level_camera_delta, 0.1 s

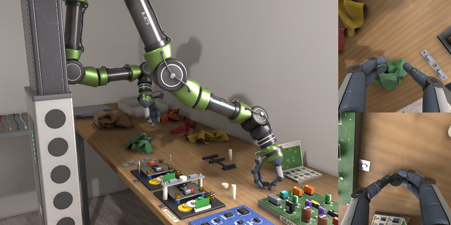R 331 511 1085, -4 100 5, -75 -6 65, 14, tips 0 -16 144, 12 15 146, -12 17 146. L -76 383 1498, 26 96 9, -28 16 -95, 34, tips 0 26 145, 12 -25 146, -12 -25 147. Base. Camera 1330, 0 22 98, 100 2 0

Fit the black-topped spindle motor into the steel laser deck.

R500500500500500500486t500513495i500488496m500489496 L500500500500500500499t500500500i500500500m500500500
